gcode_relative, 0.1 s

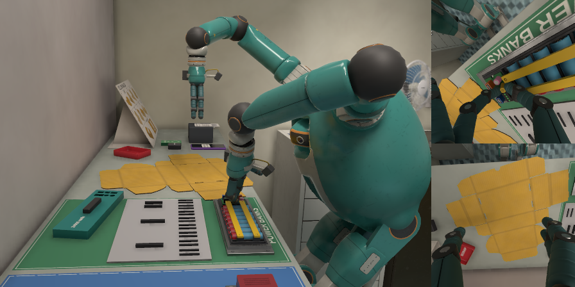R 465 -130 210, 0 0 -100, 0 100 0, 126, tips 0 -75 146, 12 74 147, -12 74 147. L 375 227 40, -4 -38 -92, 59 74 -33, 51, tips 0 10 145, 12 -105 127, -12 -10 147. Base. Camera 538 1155 386, -11 -97 -22, -99 10 3

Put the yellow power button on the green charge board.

T2 G91 G1 X0.0 Y0.0 Z0.0 A0.0 B0.0 C0.0 S35.8
T2 M100 (thumb) 0.0 -1.0 0.0
